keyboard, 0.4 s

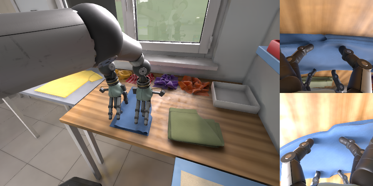R 14 455 489, 8 100 -2, -30 0 -95, 59, tips 0 -39 145, 23 103 129, 0 37 147, -23 103 129. L -113 460 530, 22 97 -7, 31 0 95, 58, tips 0 39 145, 23 -102 129, 0 -37 146, -23 -103 129. Base. Camera 482, -3 58 82, 100 5 0

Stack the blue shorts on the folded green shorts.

R> f3 x8 thumb 0 5 0 middle 0 -5 0 L> f2 x6 thumb 0 -5 0 middle 0 4 0
